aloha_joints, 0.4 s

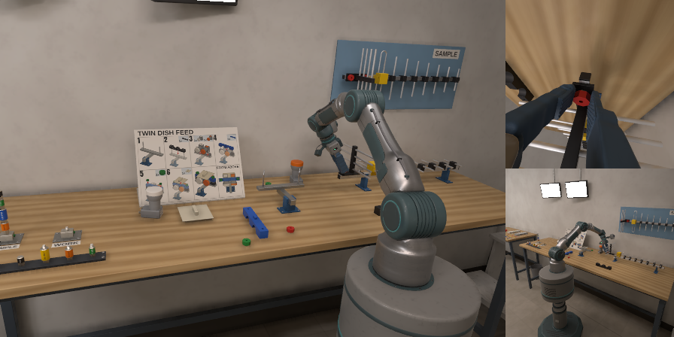R joints 32 50 65 -33 71 108, 545 -470 99, -32 -42 -85, 80 -60 -1, 25. Torso joints 164. Base. Camera -313 943 631, 67 -67 -33, -69 -72 5
[0.553, 0.878, 1.136, -0.584, 1.244, 1.884, 0.28, 0.164, 0.000, 0.000, 0.000]

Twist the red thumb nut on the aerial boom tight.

[0.593, 1.103, 0.690, -0.463, 1.653, 2.165, 0.23, 0.164, 0.000, 0.000, 0.000]
